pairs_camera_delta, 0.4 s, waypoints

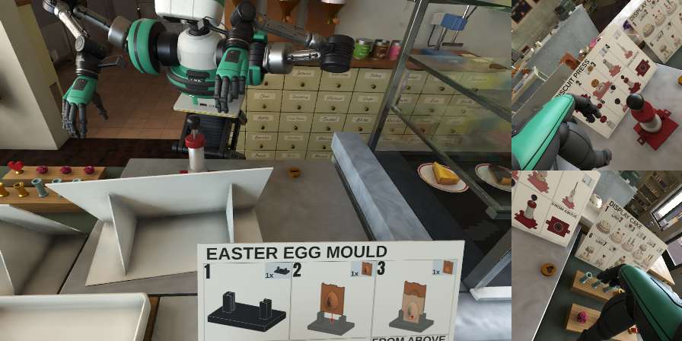R -495 -140 858, -5 80 60, -17 59 -79, 96, tips 15 -12 123, 21 106 124, 4 106 125, -13 107 122, -28 104 102. L -79 -183 761, -5 79 61, 20 -59 78, 53, tips 15 -13 124, 24 -80 125, 7 -81 125, -10 -41 64, -22 -39 58. Base. Camera 607, 5 -79 -60

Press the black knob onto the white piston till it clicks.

R: position x=+0 y=+0 z=+0 | L: position x=+26 y=+2 z=+7 rotation rx=+0.2 ry=+0.2 rz=-0.2 grip=-1 thumb thumb_x=+0 thumb_y=+0 thumb_z=+0 index index_x=+0 index_y=+0 index_z=+0 middle middle_x=+0 middle_y=+0 middle_z=+0 ring ring_x=+0 ring_y=+1 ring_z=+2 little little_x=+1 little_y=+0 little_z=+1 | base forward=+0 left=+0 turn_left=+0.0
